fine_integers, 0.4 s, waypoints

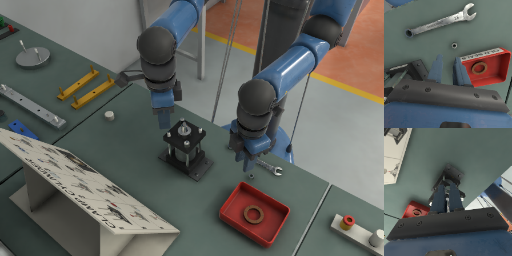R 570 -6 1006, 0 -1 -100, -71 -70 1, 12. L 502 198 924, 0 0 -100, 45 89 0, 26. Base. Camera 977 389 1599, -54 -41 -74, -59 80 -1
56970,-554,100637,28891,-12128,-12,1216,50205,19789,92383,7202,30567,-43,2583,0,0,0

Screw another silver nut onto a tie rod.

57545,958,100699,29770,-9968,20,16,48897,21851,88847,-115,31440,54,2583,-7,14,8
